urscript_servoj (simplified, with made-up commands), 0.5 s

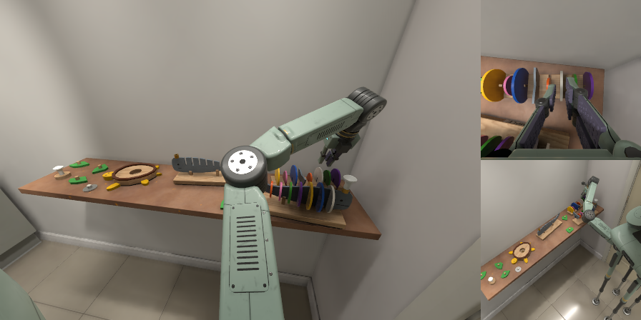R joints -40 114 77 75 95 96 -63, 874 39 142, 40 21 -89, 45 -89 0, 16. Torso joints 604. Base. Head 30 28. Camera 235 46 427, 77 45 -46, 50 -86 0
servoj([-0.7032, 1.9817, 1.3368, 1.3128, 1.6513, 1.6841, -1.0923])
rq_move(220)
set_torso([0.604])
set_base([0.000, 0.000, 0.0000])
set_head([0.5265, 0.4825])

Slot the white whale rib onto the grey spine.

servoj([-0.7039, 1.9637, 1.3514, 1.3210, 1.6641, 1.6641, -1.0981])
